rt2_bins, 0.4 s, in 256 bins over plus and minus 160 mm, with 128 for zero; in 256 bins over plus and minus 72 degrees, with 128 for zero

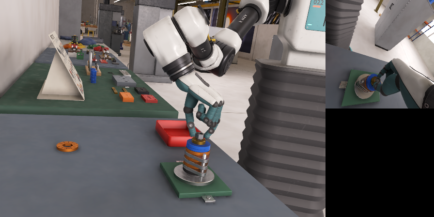R 510 -315 120, 0 0 -100, -5 100 0, 7, tips 17 31 125, 15 62 125, 7 45 63, -10 42 56, -22 41 51. Base. Camera 1173 -291 333, -95 -17 -25, -20 97 11

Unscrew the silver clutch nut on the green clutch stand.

0 128 128 128 127 128 129 222 128 124 128 128 131 128 128 128 128 128 128 128 128 128 128 128 128 128
